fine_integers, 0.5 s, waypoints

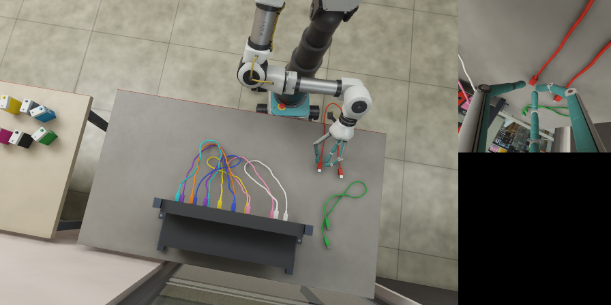R 502 37 41, 57 -13 -81, 18 98 -3, 18, tips 0 -29 200, 8 5 199, -7 4 200. Base. Camera 713 -331 1218, -20 -1 -98, -3 100 0
50172,3666,4102,2134,25137,-1101,1844,0,-2947,19968,811,466,19928,-680,430,19973,0,0,0

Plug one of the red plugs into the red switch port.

50486,3531,1497,2030,25068,-1037,1812,0,-3007,19928,738,444,20005,-711,439,19984,2,10,-2
